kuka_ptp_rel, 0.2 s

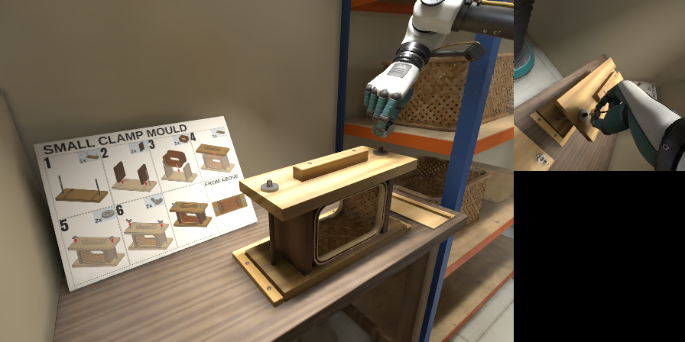R joints 25 56 78 88 -91 -83, 461 -489 239, 21 -4 -98, 27 96 2, 7, tips 15 32 124, 16 63 125, 7 44 65, -10 41 58, -22 41 53. Torso joints 436. Base. Camera 415 145 379, 47 -81 -36, -87 -48 -6

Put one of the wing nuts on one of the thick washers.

PTP_REL {A1 -0.34, A2 -0.47, A3 -0.46, A4 -0.42, A5 0.41, A6 -0.91}
GRIP(0.0)
